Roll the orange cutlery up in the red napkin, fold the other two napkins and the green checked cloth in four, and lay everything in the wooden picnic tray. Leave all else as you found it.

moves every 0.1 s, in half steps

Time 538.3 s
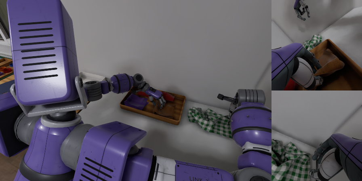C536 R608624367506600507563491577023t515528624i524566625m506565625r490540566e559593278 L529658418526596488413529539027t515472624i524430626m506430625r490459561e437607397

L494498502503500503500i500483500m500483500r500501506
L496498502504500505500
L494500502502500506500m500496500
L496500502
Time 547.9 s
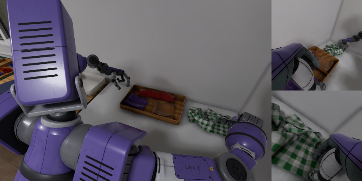C536 R622662368503600499554499584028t515525624i524568625m506568625r490540566e558608295 L475616418538571440414503449040t515481624i524426625m506425625r490460566e367581407

hold
hold
R500502500
R500506500
R500508500
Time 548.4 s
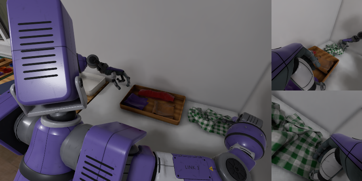C536 R622663368503600499554499584028t515525624i524568625m506568625r490540566e558608295 L475616418538571440414503449040t515481624i524426625m506425625r490460566e367581407

R500506500
R500504500
L500500500
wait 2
Rt500505500i500496500m500495500
R501504502
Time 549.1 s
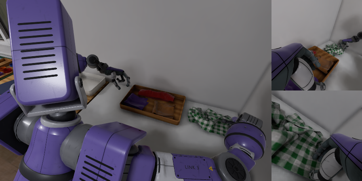C536 R622663368503600499554499584024t515527625i524566625m506566626r490540566e558608295 L475616418538571440414503449040t515481624i524426625m506425625r490460566e367581407

R502504504t500506500i500496500m500495500
R502504504t500505500i500496500m500495500
R502504504t500505500i500496500m500495500
R502504504t500505500i500496500m500494500
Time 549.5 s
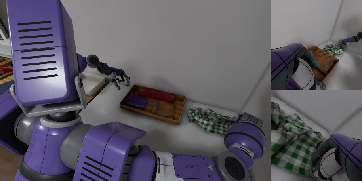C536 R623663368503600499554499584013t514532625i524561625m506559626r490540566e557608296 L475616418538571440414503449040t515481624i524426625m506425625r490460566e367581407

R502504504t500505500i500495500m500494500
R502504504t501506500i500495500m500494500
R502504504t501506500i500495500m500494500
R502506504t501506499i500495500m500494499
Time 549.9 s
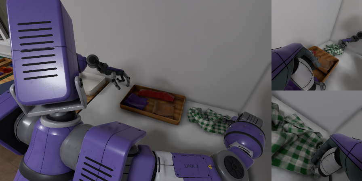C536 R623663369503600499554499584002t515537625i524556626m506552626r490540566e557609297 L475616418538571440414503449040t515481624i524426625m506425625r490460566e367581407

Rt500507499i500495500m500494499
Rt500507500i500494500m500495500
Ri500494499
Rt501507499i499494498
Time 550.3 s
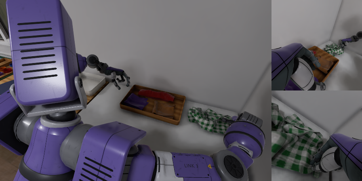C536 R623663369503600499554499584000t514541626i524550625m506548626r490540566e557609297 L475616418538571440414503449040t515481624i524426625m506425625r490460566e367581407

Rt501508497m500496498
Rt502516495i498493498m499493496r500500498
Rt502523492i497491497m498490494r500500497
Rt502523491r500500497
Ri496490496r500500497
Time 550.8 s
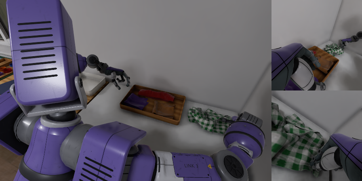C536 R623663369503600499554499584000t514545625i524547625m504547626r490540563e557609297 L475616418538571440414503449040t515481624i524426625m506425625r490460566e367581407

Rr500500497
Rr500500497
R502502499r500500497
Rr500501497
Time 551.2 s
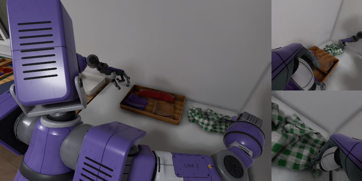C536 R623663369503600499554499584000t513545625i523547625m503547626r490540559e557609297 L475616418538571440414503449040t515481624i524426625m506425625r490460566e367581407

R500498500
R498494501r500501498
R498488501r500501499
R498484501r500501499
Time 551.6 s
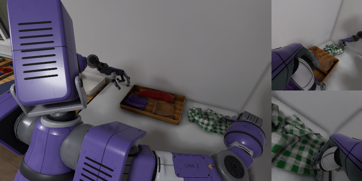C536 R623662369503600499554499584000t513546624i523547625m503547626r490542557e558608297 L475616418538571440414503449040t515481624i524426625m506425625r490460566e367581407

R498482501502500499500r500501499
R496478500r500501499
R491474499504498498500
R490470498t502497500i501503501m503503500r500499504
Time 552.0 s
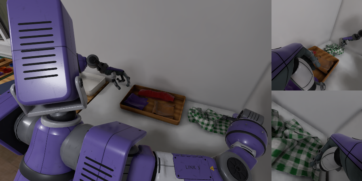C536 R622658369504600500553498585000t513546624i523547625m503547626r490543556e558607294 L475616418538571440414503449040t515481624i524426625m506425625r490460566e367581407

R487466499504498500500r500498506
R485464500506498500500t501497500i501503501m502503500r500498507
R484464498t500500499i500501500m500500499r500499505
R484462498504498500500t500501499i500499499
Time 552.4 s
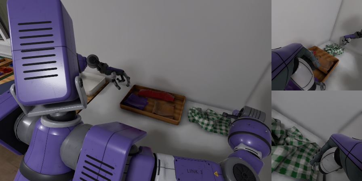C536 R619650369505600504552495585000t515543624i524551626m506550626r490540563e559604289 L475616418538571440414503449040t515481624i524426625m506425625r490460566e367581407

R485462500506498500500t500503499
R485464500506498500500t500504499i499498499m500499499r500500499
R487468499504498500500t500503499r500501498
R488474498m500499500r500500497
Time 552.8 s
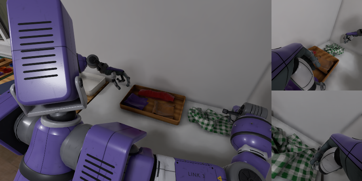C536 R615642369505600508551491585000t515544624i524551626m505550625r490541563e559600284 L475616418538571440414503449040t515481624i524426625m506425625r490460566e367581407

R493482499502498499500m500499500r500500498
R496488500
R497494499i500498499r500501499
hold
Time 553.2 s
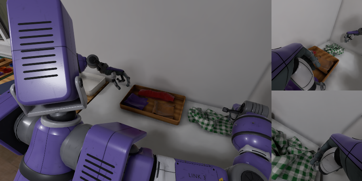C536 R614639369506599508550490586000t515544624i524551626m505550625r490541561e559599283 L475616418538571440414503449040t515481624i524426625m506425625r490460566e367581407

hold
R501502502i499498500m499499500
R503504501t500498500i500502501m500504501r500499501
R505506502498502501500t500485501i502512501m500515501r500499503
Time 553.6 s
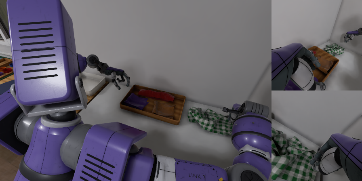C536 R615640369505600508551490586000t515543623i525553626m505552626r490541561e559599283 L475616418538571440414503449040t515481624i524426625m506425625r490460566e367581407

R506510504t500474501i502522501m500522501r500499505
R509514505497502499500t500475500i500520500m501523500
R510516504496502500500i499515499
R510518504496502500500i498507499m501506499r500500501
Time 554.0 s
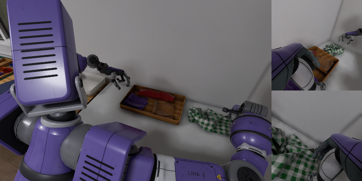C536 R617643370505600506552493585045t515517624i525575626m506578626r490540566e559601286 L475616418538571440414503449040t515481624i524426625m506425625r490460566e367581407

R511518506496502500500t500498500
R513518505496502500500
R513518505496502500500i499500500
R513518505496502500500
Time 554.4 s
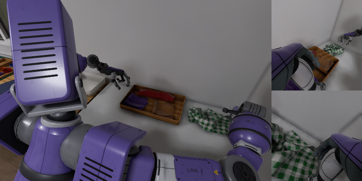C536 R619647371505600502553495585047t515516624i524577626m506578626r490540566e559603291 L475616418538571440414503449040t515481624i524426625m506425625r490460566e367581407

R511518506494502500500
R511518506496504500500
R510518504496502500500
R510518502
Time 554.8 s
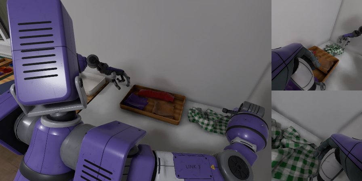C536 R622651372505600499554499584047t515516624i524577626m506578626r490540566e558605296 L475616418538571440414503449040t515481624i524426625m506425625r490460566e367581407

R509518505498502501500
R508518503
R505518502
R504518500
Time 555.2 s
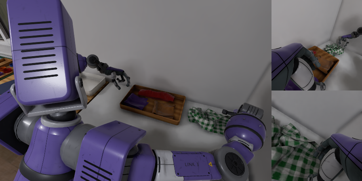C536 R623655373504600498555499583047t515516624i524577626m506578626r490540566e558606299 L475616418538571440414503449040t515481624i524426625m506425625r490460566e367581407

R503518501
R503518501
R503518501
R503516503
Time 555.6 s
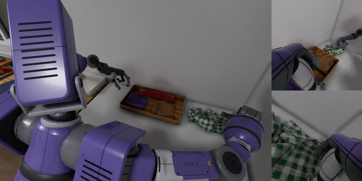C536 R624658373504600498555499583047t515516624i524577626m506578626r490540566e557608300 L475616418538571440414503449040t515481624i524426625m506425625r490460566e367581407

R503516501
R503514501
R503512501
R501506502
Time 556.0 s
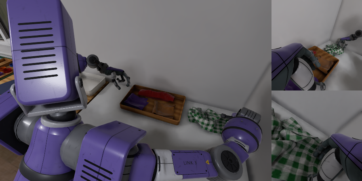C536 R624661373504600498555499583047t515516624i524577626m506578626r490540566e557609302 L475616418538571440414503449040t515481624i524426625m506425625r490460566e367581407

R501504502
hold
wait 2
R500502500
R500504500
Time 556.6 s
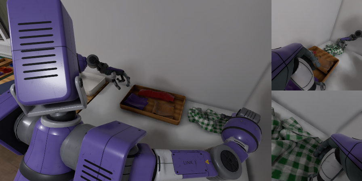C536 R624662373504600498555499583047t515516624i524577626m506578626r490540566e557609302 L475616418538571440414503449040t515481624i524426625m506425625r490460566e367581407

R500508500
R500510500
R500510500
R500506500
